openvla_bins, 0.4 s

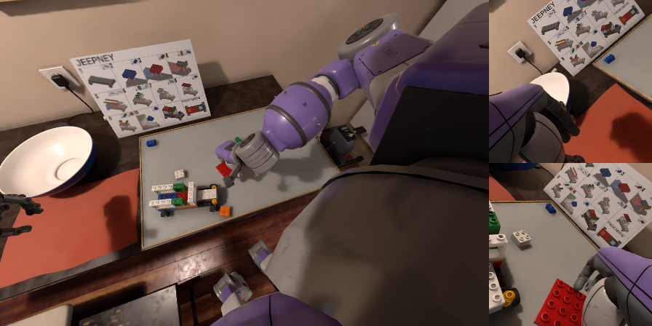R -54 16 545, -1 50 86, -65 -66 37, 36, tips 15 12 113, 15 81 112, 6 45 63, -10 42 56. L -520 136 391, 0 49 87, 19 86 -48, 24, tips 15 -27 124, 24 -67 126, 7 -66 125, -10 -40 66. Base. Head -41 61. Camera 584, 0 -48 -87

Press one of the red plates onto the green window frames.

96 138 104 126 99 78 55 128 128 128 128 128 128 128 128 128 128 128 128 128 128 128 128 128 128 65 128 128 128 128 128 128 128 128 128 128 128 128 128 128 128 128 128
